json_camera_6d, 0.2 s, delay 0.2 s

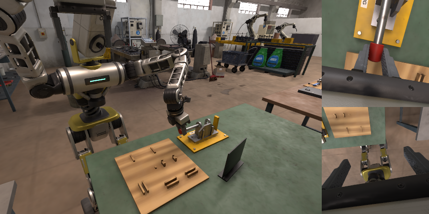R -203 -174 447, -1 90 44, -78 27 -57, 110. L 102 115 779, 28 77 58, 52 39 -76, 25. Base. Camera 534, 2 -90 -44
{"right": {"position": [-0.203, -0.174, 0.447], "rotation": [0.625, 0.352, -0.697, -0.780, 0.265, -0.567], "gripper": 0.110}, "left": {"position": [0.102, 0.115, 0.779], "rotation": [0.810, -0.509, 0.291, 0.517, 0.387, -0.764], "gripper": 0.025}, "base": [0.000, 0.000, 0.000]}

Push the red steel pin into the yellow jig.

{"right": {"position": [-0.203, -0.174, 0.447], "rotation": [0.625, 0.351, -0.697, -0.780, 0.265, -0.567], "gripper": 0.110}, "left": {"position": [0.109, 0.112, 0.782], "rotation": [0.809, -0.511, 0.290, 0.518, 0.386, -0.763], "gripper": 0.000}, "base": [0.000, 0.000, 0.000]}
